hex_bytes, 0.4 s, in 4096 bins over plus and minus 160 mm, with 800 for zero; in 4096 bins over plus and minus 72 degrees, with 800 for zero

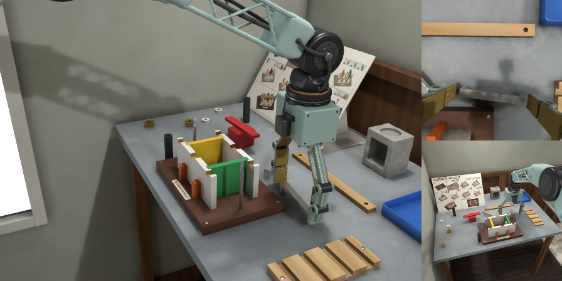R 196 547 796, 0 100 0, 31 0 -95, 156. Base. Camera 571, 0 45 89, 100 0 0

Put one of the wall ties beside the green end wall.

8027FB7FE8008008004D2800800800
